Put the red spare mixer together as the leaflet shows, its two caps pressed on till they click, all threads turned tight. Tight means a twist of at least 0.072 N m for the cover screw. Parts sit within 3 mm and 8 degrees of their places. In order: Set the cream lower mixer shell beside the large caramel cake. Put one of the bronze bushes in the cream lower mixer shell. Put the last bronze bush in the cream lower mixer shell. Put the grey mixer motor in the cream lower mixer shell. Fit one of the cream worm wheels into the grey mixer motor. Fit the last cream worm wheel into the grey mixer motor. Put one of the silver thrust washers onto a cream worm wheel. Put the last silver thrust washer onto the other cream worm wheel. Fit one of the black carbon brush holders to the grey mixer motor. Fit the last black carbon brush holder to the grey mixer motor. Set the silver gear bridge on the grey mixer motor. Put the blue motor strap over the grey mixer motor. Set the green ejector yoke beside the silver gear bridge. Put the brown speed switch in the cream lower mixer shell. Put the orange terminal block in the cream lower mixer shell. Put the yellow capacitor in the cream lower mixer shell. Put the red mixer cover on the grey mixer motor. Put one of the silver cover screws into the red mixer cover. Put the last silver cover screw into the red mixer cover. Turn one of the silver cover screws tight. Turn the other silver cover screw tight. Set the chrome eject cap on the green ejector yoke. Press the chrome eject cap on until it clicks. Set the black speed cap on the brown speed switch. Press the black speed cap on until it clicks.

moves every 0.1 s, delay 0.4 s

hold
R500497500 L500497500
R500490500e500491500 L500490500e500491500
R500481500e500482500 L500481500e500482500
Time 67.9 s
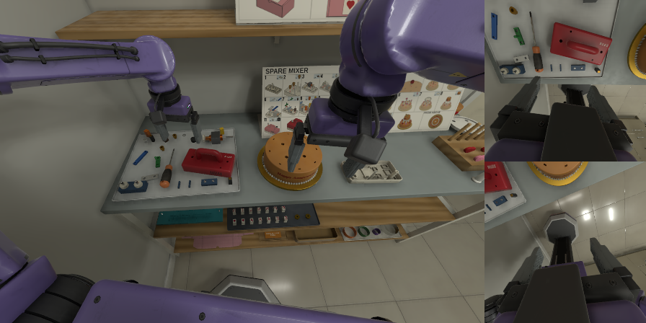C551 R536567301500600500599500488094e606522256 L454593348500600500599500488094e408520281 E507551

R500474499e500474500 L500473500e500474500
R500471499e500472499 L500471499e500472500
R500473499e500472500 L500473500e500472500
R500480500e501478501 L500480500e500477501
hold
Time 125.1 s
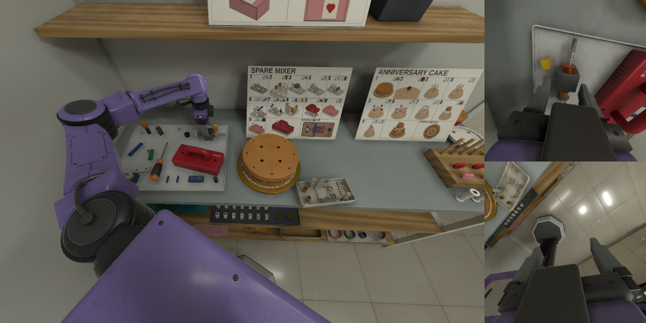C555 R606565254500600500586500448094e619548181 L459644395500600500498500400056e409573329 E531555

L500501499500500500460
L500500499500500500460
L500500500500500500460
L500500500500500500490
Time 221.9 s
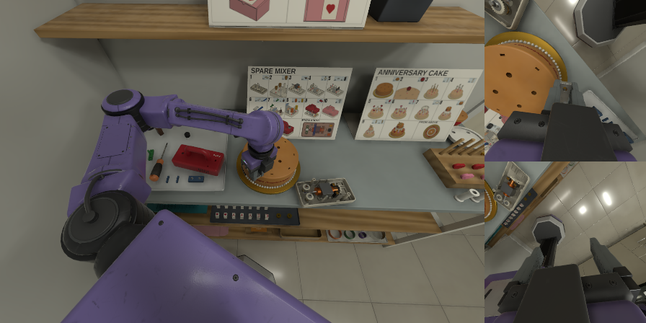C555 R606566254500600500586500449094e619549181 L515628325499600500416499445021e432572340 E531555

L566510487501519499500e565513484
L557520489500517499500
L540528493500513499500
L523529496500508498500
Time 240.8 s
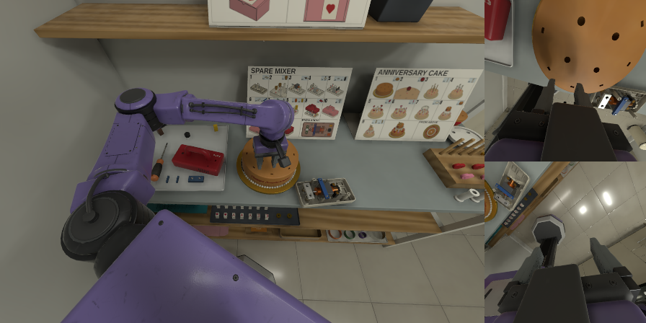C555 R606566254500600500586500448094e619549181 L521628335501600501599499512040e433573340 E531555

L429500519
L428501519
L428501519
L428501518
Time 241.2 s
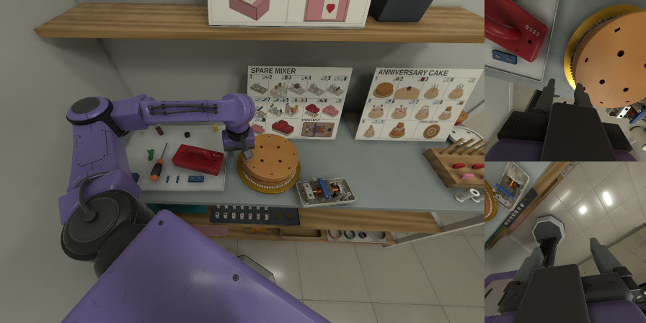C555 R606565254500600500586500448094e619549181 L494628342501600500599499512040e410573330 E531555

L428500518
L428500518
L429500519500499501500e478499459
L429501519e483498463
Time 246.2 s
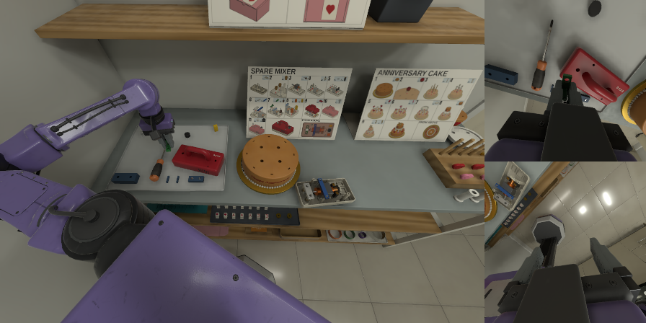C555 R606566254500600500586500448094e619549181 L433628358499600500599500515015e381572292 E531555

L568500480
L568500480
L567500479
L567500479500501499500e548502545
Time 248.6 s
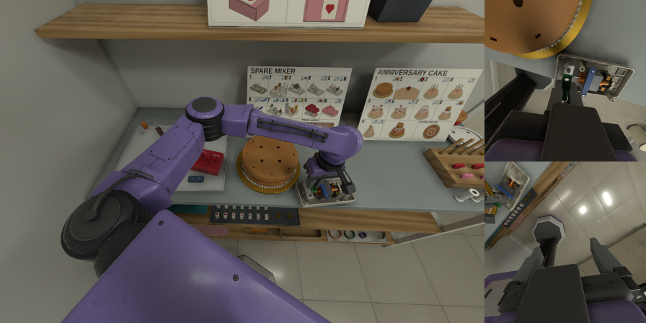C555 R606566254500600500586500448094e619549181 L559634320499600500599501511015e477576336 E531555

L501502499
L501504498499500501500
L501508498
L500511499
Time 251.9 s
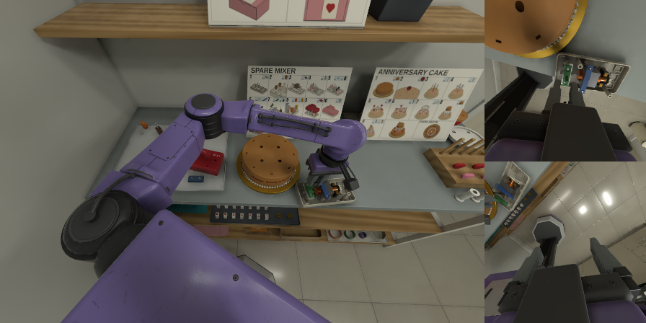C555 R606565254500600500586500448094e619548181 L559630320499600499600501508020e477574336 E531555

L431497514500520501500e433505504
L430500513500519501500e431506499
L430501513500519501500e429509494
L429501513500520501500e428508487
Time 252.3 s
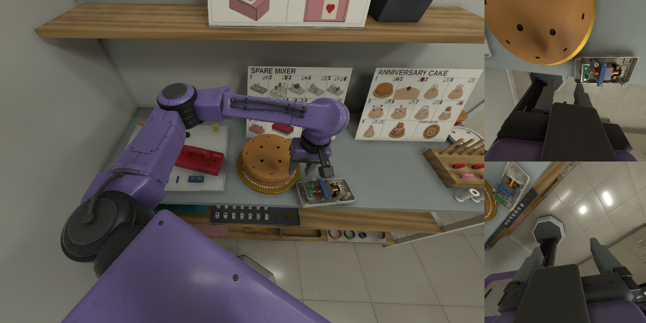C555 R606565254500600500586500448094e619549181 L542618324500600499599500488040e462569341 E531555

L429501513500520501500e428507480
L429501513500520501500e430504473
L430501513500519501500e431504466
L430501513500520501500
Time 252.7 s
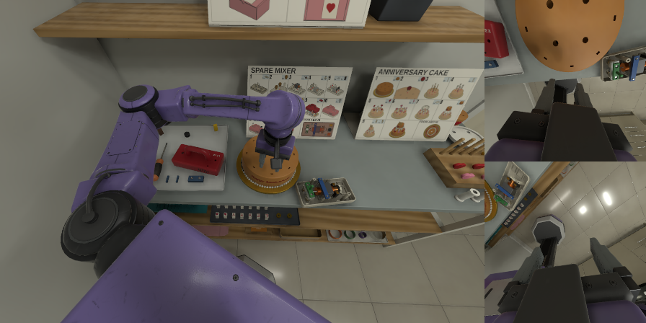C555 R606565254500600500586500448094e619549181 L519618328500600500594500466040e439571341 E531555

L430501513500520501500
L429501513500520501500
L429501513499519501500
L429501513499519501500
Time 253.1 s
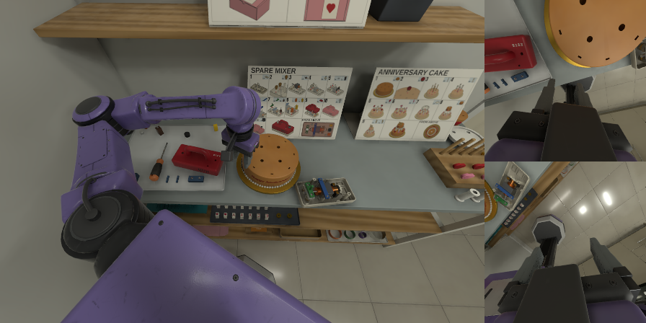C555 R606565254500600500586500448094e619549181 L498618332500600500585500448040e415573333 E531555

L430500513500520501500
L430500513500520501500e467491438
L430501513500519500500
L432501513500518501500
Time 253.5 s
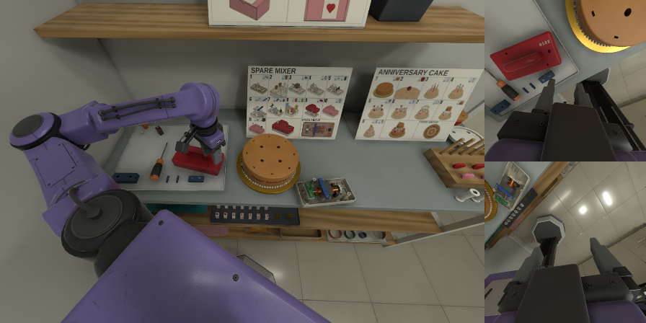C555 R606565254500600500586500448094e619549181 L475618337500600500572500430040e394572316 E531555

L438502512500517500500
L451506509500514501500
L466511507500510501500
L481510504500506501500
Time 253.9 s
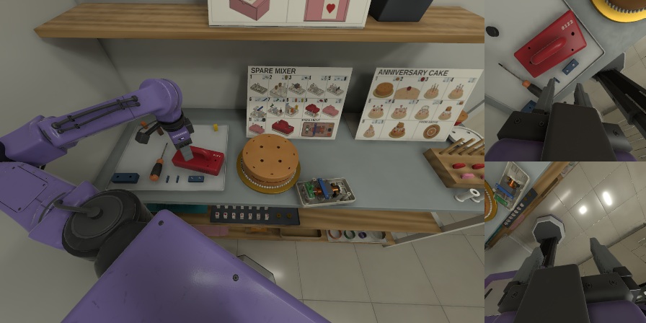C555 R606565254500600500586500448094e619549181 L449618342500600500552500415040e382570296 E531555

hold
hold
hold
hold
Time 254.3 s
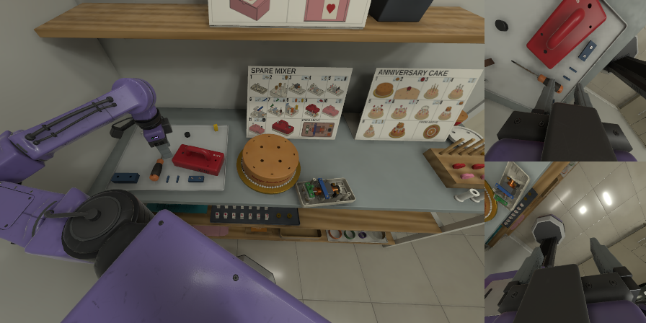C555 R606565254500600500586500448094e620549181 L435619344500600500539500408040e378570283 E531555

B501500499
B506500489
L500500500 B515500471
R502501501 L502500502 B524499455
L504501503 B528499449
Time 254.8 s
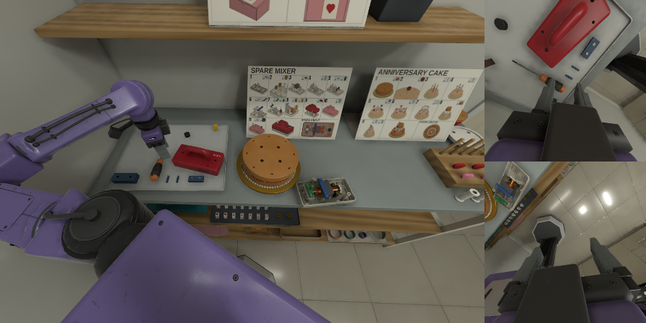C555 R606565254500600500586500448094e619549181 L433621345500600500537500407040e378571281 E531555

R504502502 B525499454
B517499469
hold
R495497496 L495498495
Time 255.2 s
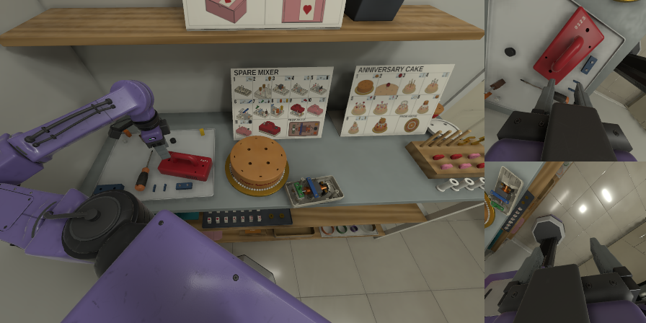C555 R606565254500600500586500448094e620549183 L433621345500600500537500407040e377571278 E531555

hold
hold
hold
hold
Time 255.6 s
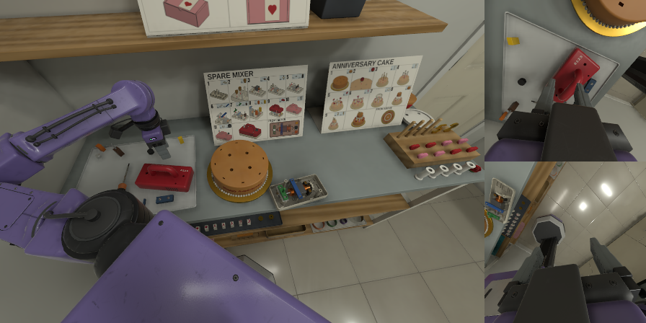C555 R606566254500600500586500449094e618549180 L432621345499600500537500407040e377570281 E531555

hold
hold
hold
R500500500
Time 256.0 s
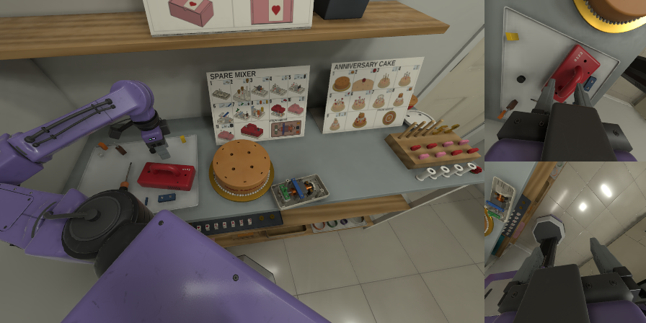C555 R606565254500600500586500449094e619549181 L432621345500600500537500407040e378571281 E531555

hold
hold
hold
L494509501500497500506
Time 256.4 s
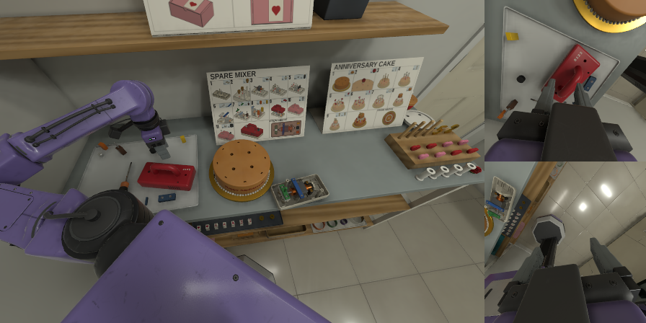C555 R606565255500600500586500448094e620549181 L433621345500600500537500407040e378571281 E531555

L487516505500494500500
L473518511500490500500
L458513516500487500500
L446507520500485500500
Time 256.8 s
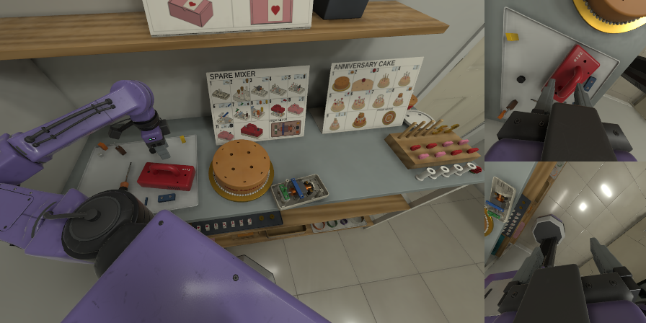C555 R606565254500600500586500448094e619549181 L432621345500600500537500407040e378571281 E531555

L439503523500483500500
L435501524500482500500
L434500525500482500500
L434500525501482501500
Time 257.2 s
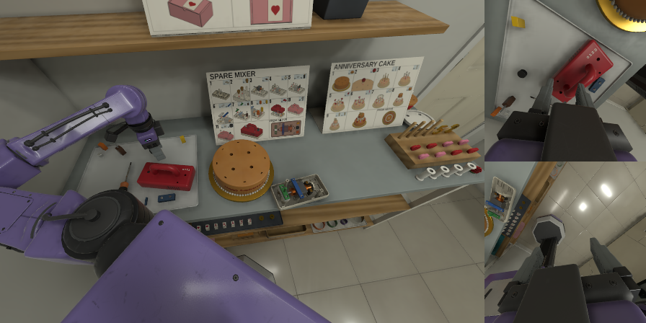C555 R606565254500600500586500448094e619549181 L425626348500600500545500411046e377571279 E531555

L435500525501482501500
L435500524501482501500
L435500524500482500500
L439505523500483500500
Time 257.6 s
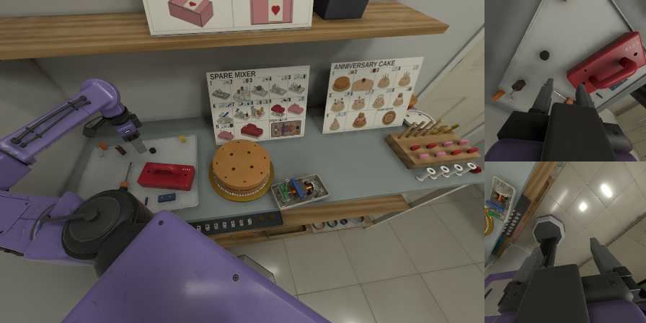C555 R606565254500600500586500448094e619549181 L404627356501600499562499422046e377571276 E531555

L446510521500484501500
L461517515501488501500
L476521509501492501500
L489517504
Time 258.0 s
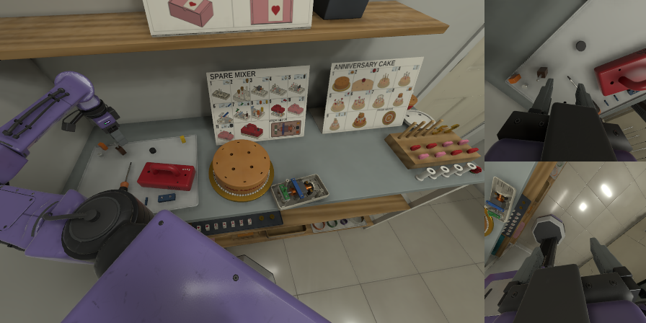C555 R606565254500600500586500448094e619549181 L383627364501600500577499436046e378572280 E531555

hold
hold
hold
hold
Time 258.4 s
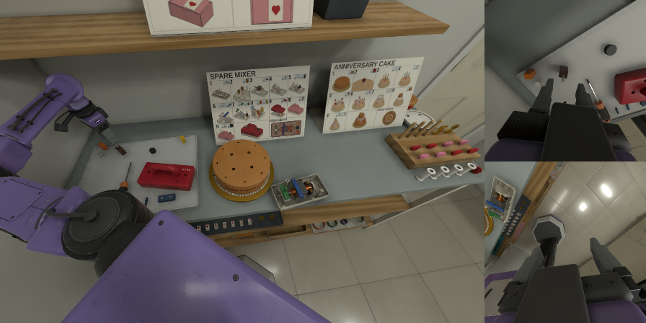C555 R606565254500600500586500448094e619549181 L367633369501600500586499449046e379572286 E531555

hold
hold
hold
L501499500
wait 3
L500509500500499500488
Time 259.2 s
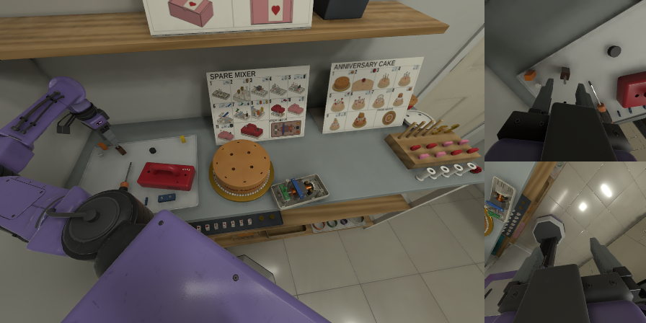C555 R606565254500600500586500448094e619549181 L367634370500600500587500450046e379573287 E531555

L500519500
L500526501
L500528501500499500500
L500529501
L500527500
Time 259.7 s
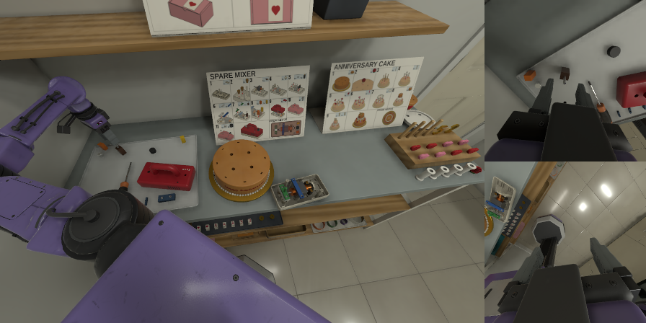C555 R606565254500600500586500448094e619549181 L367634370500600500587500450037e379573287 E531555

L499519500
hold
L500503500
L500501500500500500466
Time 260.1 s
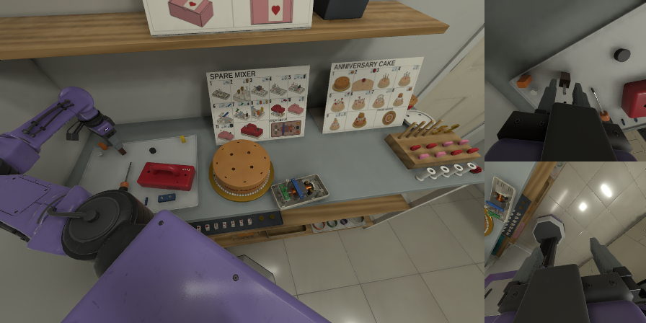C555 R606565254500600500586500448094e619549181 L367643370500600500587500451034e380574288 E531555

hold
hold
hold
hold
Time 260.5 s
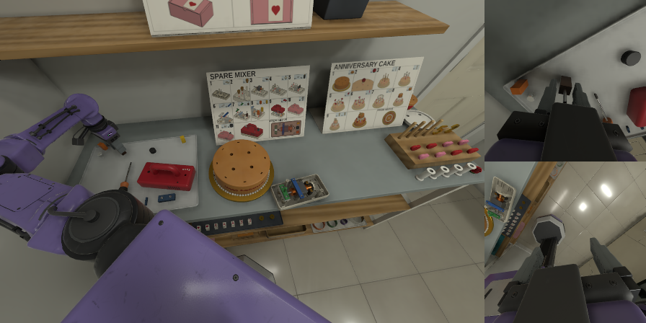C555 R606565254500600500586500448094e619549181 L367648370500600500587500451034e380574289 E531555

hold
L500494500
L503488500
L514481497500502500500
L527477494500504500500
L542476490500507500500
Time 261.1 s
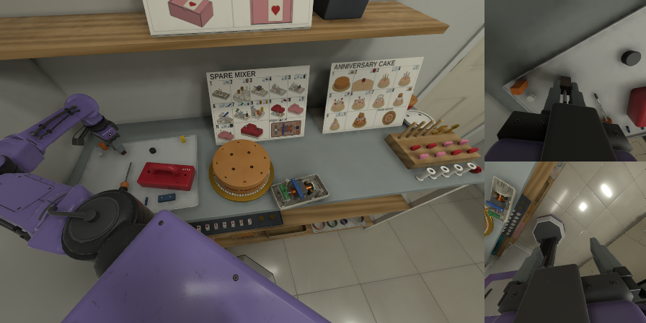C555 R606565254500600500586500448094e619549181 L367648370500600500587500451021e380574289 E531555

L553477489500508500500e497499486
L560479487499509500500
L563480487499509500500
L564482486499508500500
